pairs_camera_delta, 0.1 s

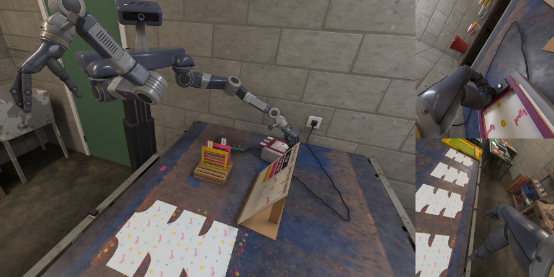R -394 -98 523, 9 88 46, -64 41 -65, 96, tips 15 -12 123, 21 106 124, 4 106 125, -13 107 122, -28 104 102. L 522 44 1273, 24 81 54, -75 -20 63, 13, tips 15 -33 124, 24 -60 126, 6 -60 126, -10 -43 56, -22 -42 51. Base. Camera 790, 5 -86 -51

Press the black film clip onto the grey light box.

R: position x=+0 y=+0 z=+0 rotation rx=+0.0 ry=+0.0 rz=-0.1 thumb thumb_x=+0 thumb_y=+0 thumb_z=+0 | L: position x=-2 y=+1 z=+0 rotation rx=+0.1 ry=+0.0 rz=+0.2 grip=+6 thumb thumb_x=+0 thumb_y=+4 thumb_z=-1 index index_x=+0 index_y=-4 index_z=+0 middle middle_x=+0 middle_y=-4 middle_z=+0 ring ring_x=+0 ring_y=+0 ring_z=+0 little little_x=+0 little_y=+0 little_z=+0 | base forward=+0 left=+0 turn_left=+0.0
